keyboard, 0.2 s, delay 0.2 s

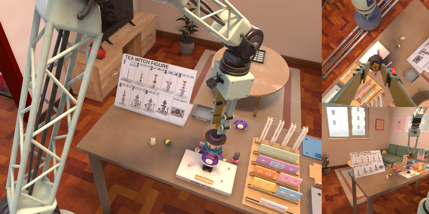R 235 649 651, 0 100 0, -25 0 97, 43. Camera 956, 2 66 75, 100 -3 0

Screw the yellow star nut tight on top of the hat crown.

> x22
